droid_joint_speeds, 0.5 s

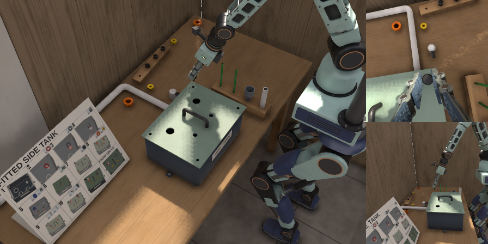R joints -34 26 -14 124 -5 8 22, 500 159 223, 39 4 -92, 10 -99 0, 20. Torso joints 338. Base. Camera -113 1114 1324, 36 -52 -78, -82 -57 -1

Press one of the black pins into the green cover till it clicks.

[0.02, 0.19, 0.02, 0.00, 0.02, -0.20, 0.01, 1.00, 0.000, 0.000, 0.000, 0.000]
